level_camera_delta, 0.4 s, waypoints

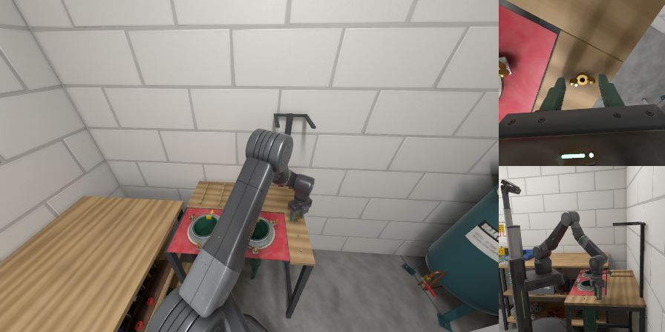R 243 702 559, 0 100 0, 89 0 45, 51. Camera 728, 0 56 83, 100 0 0

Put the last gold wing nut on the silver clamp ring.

R501500500501499500473
